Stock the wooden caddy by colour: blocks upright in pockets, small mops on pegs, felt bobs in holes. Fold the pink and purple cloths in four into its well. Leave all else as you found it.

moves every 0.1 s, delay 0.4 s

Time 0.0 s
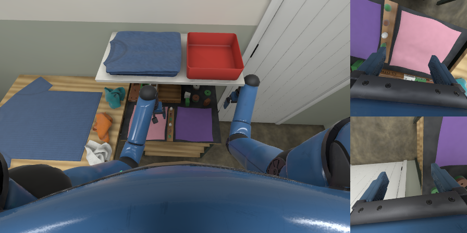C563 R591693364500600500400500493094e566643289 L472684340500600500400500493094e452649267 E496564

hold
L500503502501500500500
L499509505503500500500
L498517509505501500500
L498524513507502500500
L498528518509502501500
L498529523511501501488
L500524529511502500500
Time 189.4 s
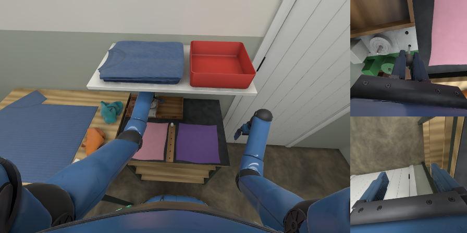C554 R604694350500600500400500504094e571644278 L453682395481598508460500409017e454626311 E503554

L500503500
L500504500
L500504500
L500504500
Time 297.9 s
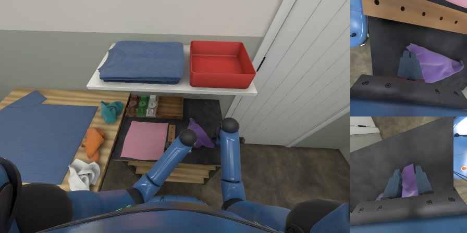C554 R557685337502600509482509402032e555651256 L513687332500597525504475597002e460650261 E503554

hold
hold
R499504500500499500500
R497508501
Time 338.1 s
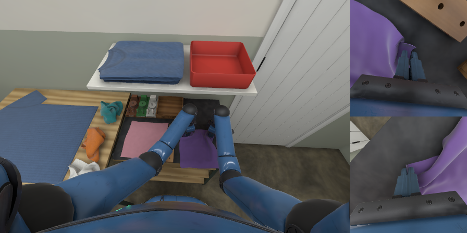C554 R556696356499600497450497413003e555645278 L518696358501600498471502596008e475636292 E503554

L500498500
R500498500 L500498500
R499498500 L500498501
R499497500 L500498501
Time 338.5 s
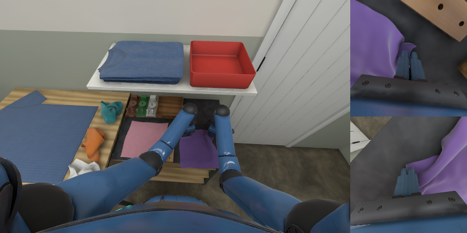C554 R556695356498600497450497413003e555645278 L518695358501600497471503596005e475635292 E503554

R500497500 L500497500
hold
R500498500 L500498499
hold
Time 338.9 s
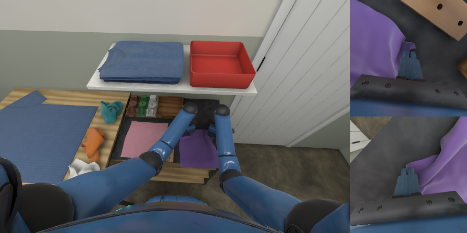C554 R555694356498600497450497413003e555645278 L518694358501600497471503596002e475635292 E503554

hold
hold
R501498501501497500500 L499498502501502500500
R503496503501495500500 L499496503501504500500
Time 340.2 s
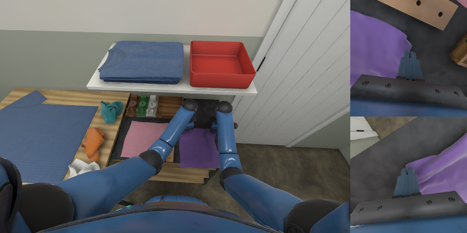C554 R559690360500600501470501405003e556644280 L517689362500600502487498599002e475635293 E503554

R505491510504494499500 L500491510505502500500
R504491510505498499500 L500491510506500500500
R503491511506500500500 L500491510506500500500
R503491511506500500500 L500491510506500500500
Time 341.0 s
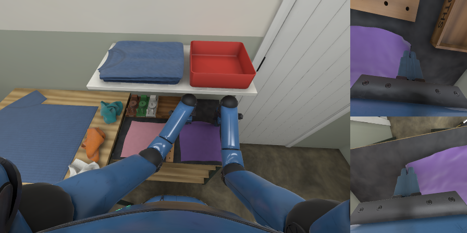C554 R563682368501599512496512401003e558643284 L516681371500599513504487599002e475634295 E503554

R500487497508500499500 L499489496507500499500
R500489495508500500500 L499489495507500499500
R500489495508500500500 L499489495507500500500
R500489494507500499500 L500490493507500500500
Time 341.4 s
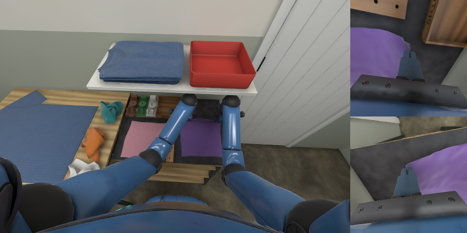C554 R564677372501597523496523403003e558644281 L516676374501597525504475597002e474636291 E503554

R500490492506500499500 L500490493506500500500
R500490491506500500500 L499492492506500500500
R500491491506500500500 L499492492506499500500
R500492492506500499500 L499492491505500500500
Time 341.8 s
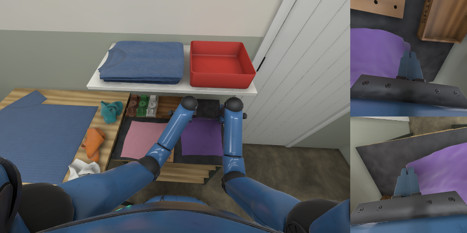C554 R564672370501594535496535406003e557646275 L516671372502594535504465593002e473640286 E503554

R500492493505500499500 L499492493505500500500
R500494494504500500500 L499495495504500500500
R500496496503500500500 L500497496
L500498498501500500500
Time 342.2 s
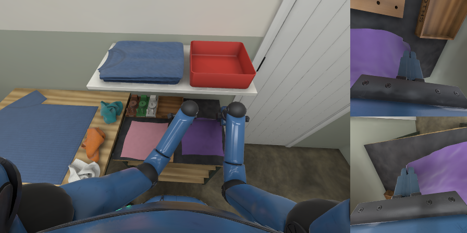C554 R564668367501591542496542409003e557648270 L516668369502590543503457590002e471642282 E503554

hold
hold
R500501497 L500501498
R501502494 L500502494
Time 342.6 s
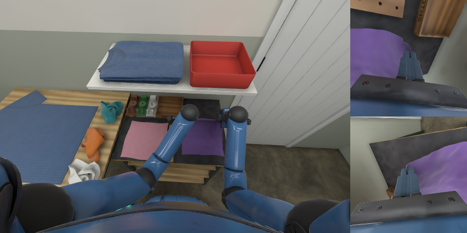C554 R564665364502588548497548412003e557650265 L516666366502588548503452588002e470644278 E503554

R501503491 L500503490
R501503489 L501504488
R502504487 L501505486
R502505486 L501505485
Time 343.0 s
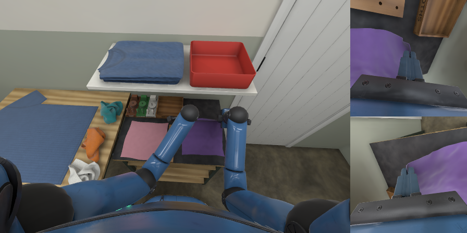C554 R564666364502588548497548412003e557650264 L516666366502588548503452588002e470644278 E503554

R501507485 L501506485
R501507485 L500507485
R501507486 L500507485
R501507486 L500507485
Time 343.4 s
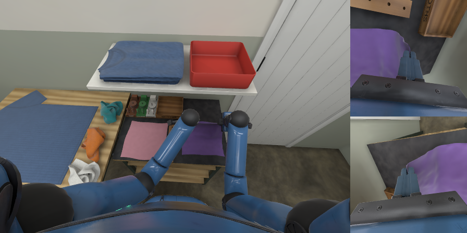C554 R564667359502588548497548412003e556651259 L516667361502588548503452588002e469645274 E503554

R501507486 L501507486
R501508487 L501508486
R501508487 L500509486
R501508487 L500509486
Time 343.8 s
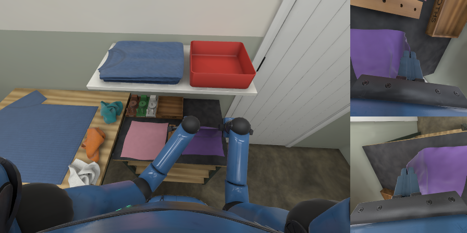C554 R565670353502588548497548412003e556652252 L517670354502588548503452588002e466647269 E503554

R500509487501500500500 L500509487501500501500
R500510487 L499509487
R500510488501500500500 L500510487501500500500
R500510489 L500510488
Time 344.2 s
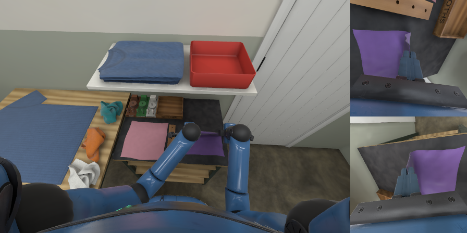C554 R565674347502588548497548412003e555652245 L517674348502588548503452588002e464649265 E503554

R500510489501500499500 L499510488501500500500
R500510489502500499500 L499511488501500500500
R500511489502500500500 L499511488502500500500
R500511489502500500500 L499511488502500500500
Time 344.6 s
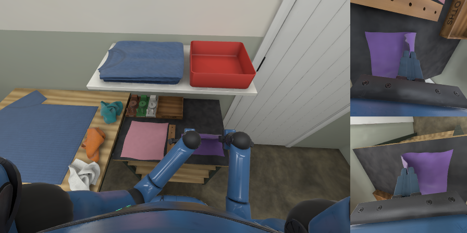C554 R565679341502587549497549413003e554652236 L517679341502587549504451587002e460650259 E503554

R499511489502500500500 L499510489502500500500
R499511489502501500500 L499511489502500500500
R500511489502501500500 L500511489502500500500
R500510490503500500500 L499511489502500500500
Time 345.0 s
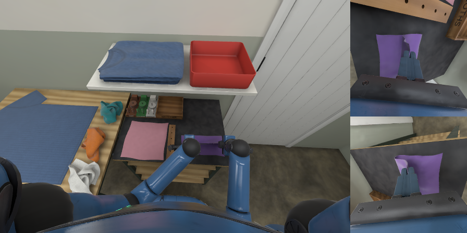C554 R565683337502586551497551414003e553651230 L517683337502586551504449586002e457651256 E503554

R500509491 L499510490502500500500
R500509491502500499500 L499509491502500500500
R500507493502500499500 L499507493502500500500
R500505495 L500505495
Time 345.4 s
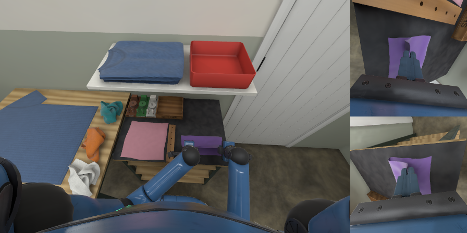C554 R565688331502584554496554416003e551649221 L517688331502584554504446584002e453652251 E503554

R500502498501500500500
hold
R500500500
hold
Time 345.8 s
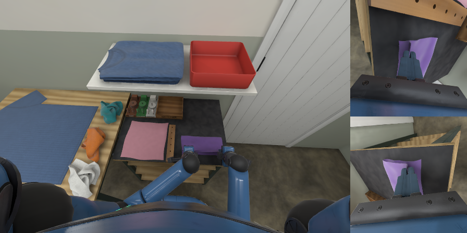C554 R565692328502583556497556417003e551648217 L517692328502583556504444583002e450652250 E503554

L499500499
R500500499 L499500498
R500501498 L500500498
R500501498 L500501498
R500501498 L499501497
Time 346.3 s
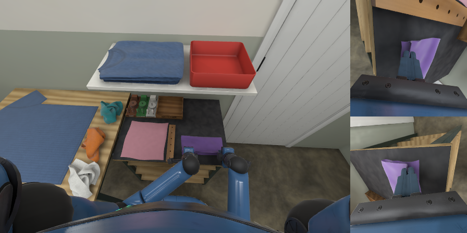C554 R565692328502582557497557418003e550648216 L517692327502583556504444583002e450652249 E503554

hold
hold
hold
R501500500500500500514 L500500500501500500513
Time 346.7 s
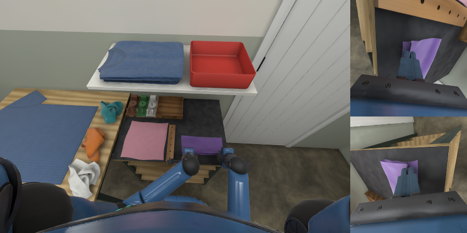C554 R565693327502582557497557418003e550648215 L517693327502583556503444583002e450652249 E503554

R501499500500500500512
L500500500500500500500
hold
hold
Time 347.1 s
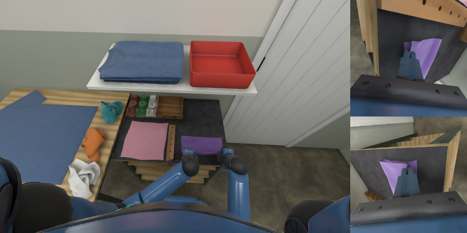C554 R565693327502582557497557418003e550648215 L516693326502583556503444582002e449652249 E503554

hold
hold
hold
R500498498 L500497499
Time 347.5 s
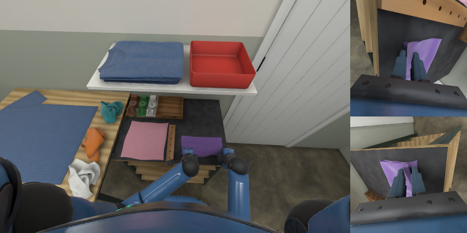C554 R565693327502582557497557418015e550648215 L516693326502582557503443582015e449652249 E503554

R500495497500500500504 L500494497500500500503
R500494497 L500494496
R499494497500500500505 L499495497500499500505
R499494497 L499494497
R500494497499500500504 L500493497
R501495498498502501500 L498492499498500500500
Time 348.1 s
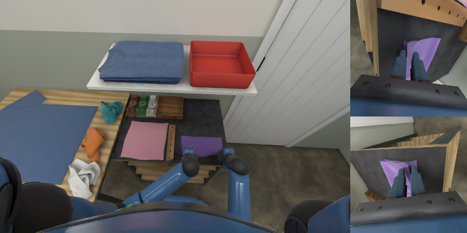C554 R565691326502582557497557418015e550647214 L516691325502582557503443582015e449652248 E503554

R501495500497505501500 L496489502496501500503
R500493500495508501500 L494483505494501500500
R500491501494510501500 L491479507492500500503
R501489501493511502500 L486479510491499501500
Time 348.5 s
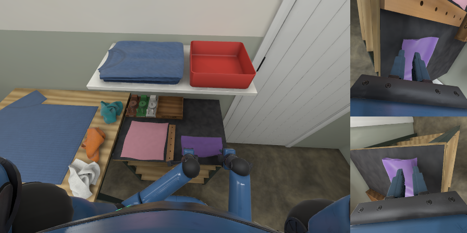C554 R565689325502583556497556417021e550647213 L516689324502582557503443582020e449652248 E503554

R501489501492512502504 L480481513491500501500
R500489501491513502500 L476487515493500501500
R500489501491513502505 L473494516494500501503
R501490502492513503500 L471497517495500500500
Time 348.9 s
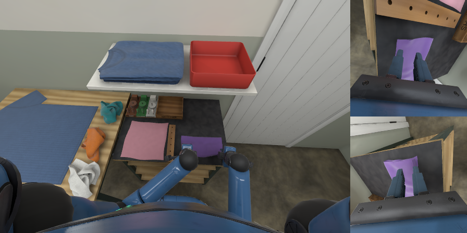C554 R565686325507586550487551415021e552648217 L514682326503587549503451587026e451652250 E503554

R501494503493513504500 L471497517495499500500
R501498505495513505500 L472498517495499501500
R502500506496513506500 L471498517495500501503
R502501506497514506500 L471498517496500501500
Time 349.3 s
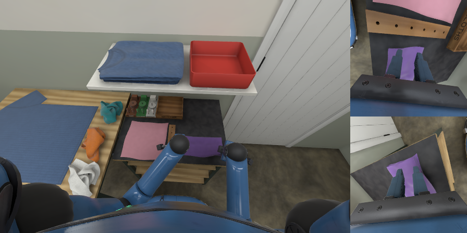C554 R565681325513592537469539413026e554651227 L503676332502592539504461592029e453652254 E503554

R501502506497514506503 L472498517496500501500
R501502506497514506500 L471498517495500500500
R501502506497514506500 L471498517495500500503
R501502506497514506500 L471499517495500501500
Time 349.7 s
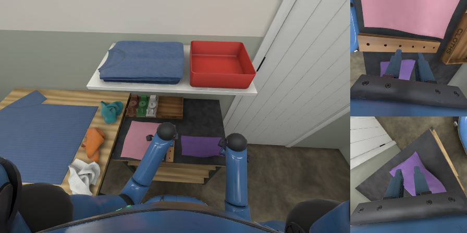C554 R566680327512596526447528420026e555652239 L489675340502595531503469595032e453651259 E503554

R502502506497514506500 L472499517495500501500
R502502507497514505500 L472501517496499501500
R501502506497514505500 L472503517496499501500
R501502505497514505500 L473504517496500500500
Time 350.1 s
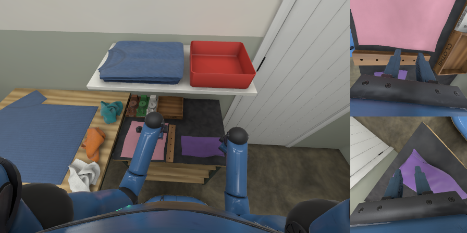C554 R567681330508598520431520431029e555652244 L478675347502597524504475597035e453651264 E503554

R501502504496514504503 L473504518496500500503
R501503504496514503500 L472505518496500501500
R501503504497515503504 L472505518496500501500
R501503504497515503500 L472505518496500500500
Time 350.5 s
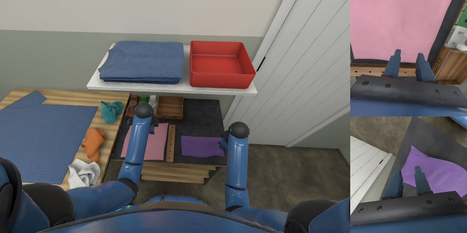C554 R567682333503599513414510449029e556652251 L464676355501599517503483599035e451648274 E503554

R501503504497514503500 L473504518496500500500
R502502504497514503500 L473505517496500501500
R502502504497515503500 L473505517497500501500
R501503504497514503500 L474504516497500500500
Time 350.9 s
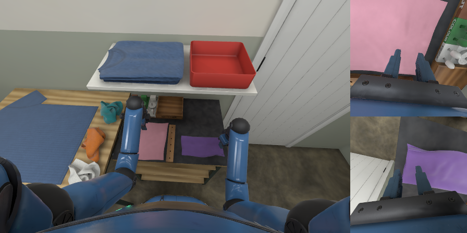C554 R568683334501600508406503467033e557651255 L453678362500599511504489599037e449646281 E503554

R501502504497512503500 L477503514497500500500
R501502503498509502500 L483503511498500501500
R500501501499506502500 L488502508498500501500
R500500500499503501500 L494500504
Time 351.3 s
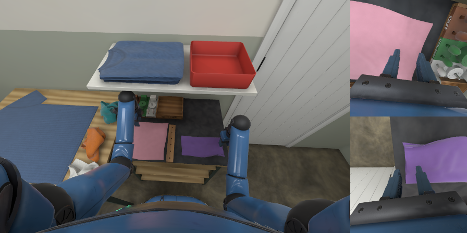C554 R568684336497600503401498489033e558651259 L441680370500600505504495600038e445642290 E503554

L498499501
hold
L500500499
hold
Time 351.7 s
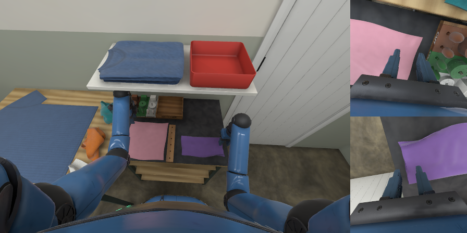C554 R569686337494600501400494503033e558650262 L433682375500600500504500600038e442637296 E503554

R499502498
R497505495500500499495
R496507493500500498500
R495507491500500497492
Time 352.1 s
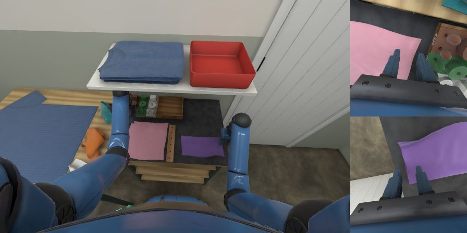C554 R569685338494600500400494504033e558650262 L432682375500600500504500600038e441637297 E503554

R495508490500500497500
R495508491500500498497
R496509492500500498500
R497510493
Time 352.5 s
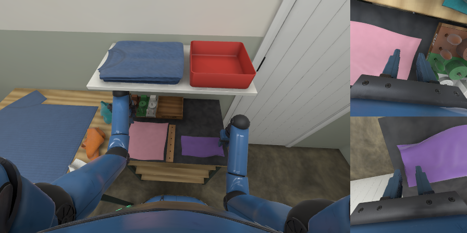C554 R567688335496600500400496504025e557651258 L432682375500600500504500600038e441637297 E503554

R498510494
R499508496
R499504495
R500502493
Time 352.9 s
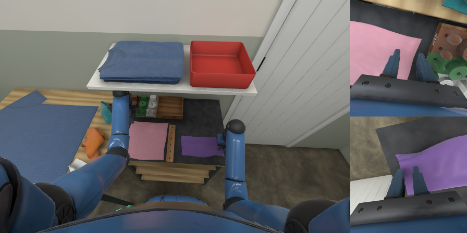C554 R566691332499600500400499504022e556651255 L432682375500600500504500600038e441637297 E503554

R500500492
R500500492
R499501493
R499502493
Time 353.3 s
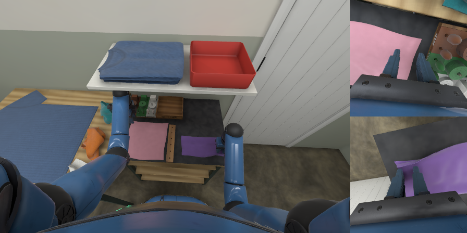C554 R565695329500600500400500504022e556652251 L432682375500600500504500600038e441637297 E503554

R500502492
R500501493
R500496495
R501492499500500501500
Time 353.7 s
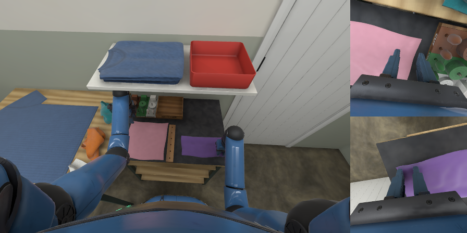C554 R565695326500600500400500504022e556652248 L432682375500600500504500600038e441637297 E503554

R502491504500500502500
R503492508500500502503
R503495512500500502500
R503498514500500502505
